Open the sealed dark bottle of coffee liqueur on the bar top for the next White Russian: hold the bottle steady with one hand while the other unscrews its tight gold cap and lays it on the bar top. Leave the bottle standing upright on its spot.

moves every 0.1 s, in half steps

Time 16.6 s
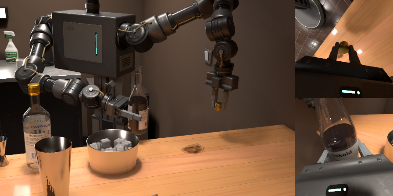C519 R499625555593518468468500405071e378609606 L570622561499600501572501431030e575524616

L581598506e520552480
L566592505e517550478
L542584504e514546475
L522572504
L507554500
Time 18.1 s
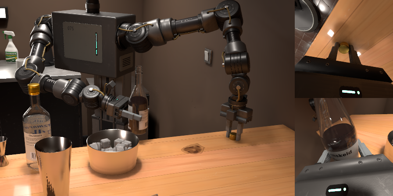C519 R500625555593518468468500405071e378609606 L585650562500600500573500431039e579539609

L499500502
hold
hold
L499496502
L499486502
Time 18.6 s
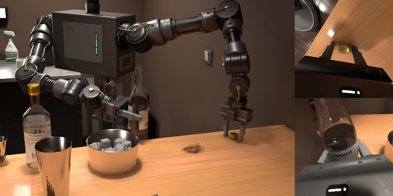C519 R500625555593518468468500405071e378609606 L585651562500600500573500431055e579540609

L496470502498502499500
L486448502498506499500
L470428503500510500500
L447414500500516500500
L426408499500522500503
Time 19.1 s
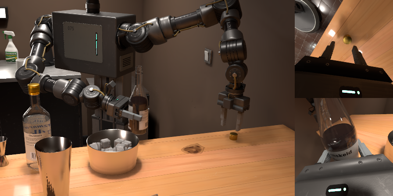C519 R500625555593518468468500405071e378609606 L579637561500600499568500427055e578531613

L413408499500526500500
L408408498502528501500
L407410497502528501500
L406410498502528501503
L407410500500528500500
